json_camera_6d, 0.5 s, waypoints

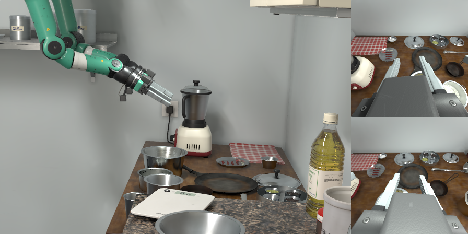R -30 -59 2151, 85 52 12, -5 31 -95, 46. L -22 -93 2320, 84 54 0, -5 7 -100, 46. Base. Camera 683, 4 -98 -19
{"right": {"position": [-0.030, -0.059, 2.151], "rotation": [0.531, -0.798, -0.286, -0.049, 0.308, -0.950], "gripper": 0.046}, "left": {"position": [-0.022, -0.093, 2.320], "rotation": [0.538, -0.839, -0.083, -0.046, 0.068, -0.997], "gripper": 0.046}, "base": [0.000, 0.000, 0.000]}

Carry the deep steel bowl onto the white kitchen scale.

{"right": {"position": [-0.035, 0.071, 2.176], "rotation": [0.531, -0.798, -0.286, -0.049, 0.308, -0.950], "gripper": 0.046}, "left": {"position": [-0.027, 0.038, 2.346], "rotation": [0.539, -0.838, -0.084, -0.047, 0.070, -0.996], "gripper": 0.046}, "base": [0.000, 0.000, 0.000]}
